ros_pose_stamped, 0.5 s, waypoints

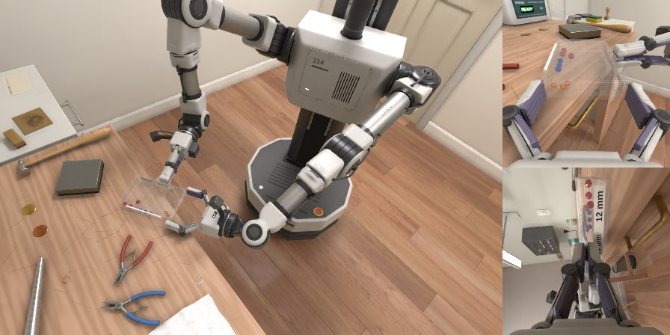R 652 -305 30, 98 15 -14, -14 -2 -99, 3. L 706 -236 13, 6 -100 -7, -100 -6 0, 96. Camera 1018 47 694, -60 -19 -78, -41 91 10
right_pose: {position: {x: 0.6518, y: -0.3046, z: 0.0299}, orientation: {x: -0.572, y: 0.493, z: -0.428, w: 0.498}}
right_gripper: {position: 0.0035}
left_pose: {position: {x: 0.7056, y: -0.2358, z: 0.0131}, orientation: {x: 0.533, y: -0.501, z: 0.498, w: 0.466}}
left_gripper: {position: 0.0960}

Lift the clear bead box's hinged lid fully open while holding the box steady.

right_pose: {position: {x: 0.6530, y: -0.2974, z: 0.0279}, orientation: {x: -0.569, y: 0.505, z: -0.429, w: 0.487}}
right_gripper: {position: 0.0000}
left_pose: {position: {x: 0.7069, y: -0.2351, z: 0.0134}, orientation: {x: 0.533, y: -0.499, z: 0.500, w: 0.466}}
